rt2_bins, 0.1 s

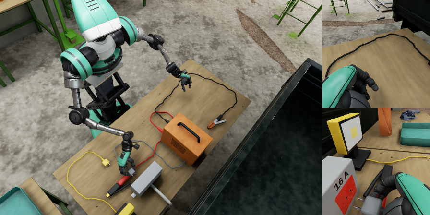R 613 -391 909, 62 -6 -79, -10 -99 -1, 31, tips 15 24 124, 24 70 125, 6 70 125, -10 43 56, -22 42 51. L 538 303 988, 52 -24 -82, -17 -97 18, 27, tips 15 -18 124, 15 -76 125, 6 -43 74, -10 -40 66, -22 -39 59. Base. Camera 887 -654 2281, -26 46 -85, 78 61 10

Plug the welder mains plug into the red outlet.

0 131 126 127 128 128 128 213 128 128 128 128 128 128 128 128 128 128 128 128 128 128 128 128 128 128 128 128 128 184 128 128 128 128 128 128 128 128 128 128 128 128 128 128 128 128 128 128
